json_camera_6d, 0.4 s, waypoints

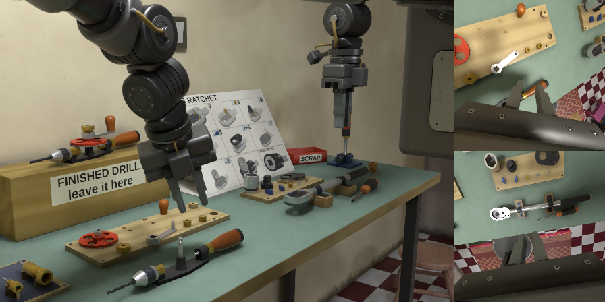R 242 -62 1007, 0 98 21, 62 -16 77, 14. L -58 81 787, 20 83 53, 94 -31 12, 26. Camera 1033, 0 -98 -20
{"right": {"position": [0.242, -0.062, 1.007], "rotation": [-0.782, -0.135, 0.608, 0.623, -0.162, 0.766], "gripper": 0.014}, "left": {"position": [-0.058, 0.081, 0.787], "rotation": [-0.258, -0.474, 0.842, 0.945, -0.307, 0.117], "gripper": 0.026}}

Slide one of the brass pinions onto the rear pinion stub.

{"right": {"position": [0.242, -0.062, 1.007], "rotation": [-0.782, -0.133, 0.608, 0.623, -0.162, 0.765], "gripper": 0.014}, "left": {"position": [-0.051, 0.073, 0.864], "rotation": [0.161, -0.840, 0.518, 0.914, -0.071, -0.400], "gripper": 0.026}}
